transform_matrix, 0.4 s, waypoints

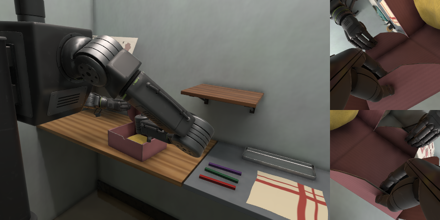R 540 -139 201, 95 -32 -8, 32 95 0, 0, tips 13 33 104, 17 44 105, 4 45 105, -10 44 102, -23 42 92. L 583 60 200, 91 -41 -9, 41 91 1, 0, tips 11 -32 105, 17 -44 104, 3 -42 105, -11 -43 102, -24 -45 93. Base. Camera -332 -563 528, 87 39 -29, 42 -90 7
right matrix: -0.081 0.316 0.945 0.540 0.022 0.949 -0.315 -0.139 -0.996 -0.005 -0.084 0.201; gripper: 0.000; thumb: 0.013 0.033 0.104; index: 0.017 0.044 0.105; middle: 0.004 0.045 0.105; ring: -0.010 0.044 0.102; little: -0.023 0.042 0.092
left matrix: -0.076 0.409 0.910 0.583 0.043 0.913 -0.406 0.060 -0.996 0.008 -0.086 0.200; gripper: 0.000; thumb: 0.011 -0.032 0.105; index: 0.017 -0.044 0.104; middle: 0.003 -0.042 0.105; ring: -0.011 -0.043 0.102; little: -0.024 -0.045 0.093
base: 0.000 0.000 0.000

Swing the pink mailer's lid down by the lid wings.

right matrix: -0.088 0.300 0.950 0.526 0.026 0.954 -0.299 -0.130 -0.996 -0.002 -0.092 0.186; thumb: 0.017 0.055 0.094; index: 0.017 0.035 0.101; middle: 0.004 0.041 0.104; ring: -0.010 0.040 0.101; little: -0.023 0.040 0.092
left matrix: -0.078 0.378 0.923 0.568 0.029 0.926 -0.377 0.063 -0.997 -0.003 -0.083 0.187; thumb: 0.016 -0.057 0.094; index: 0.018 -0.038 0.102; middle: 0.004 -0.036 0.102; ring: -0.010 -0.039 0.100; little: -0.021 -0.039 0.091
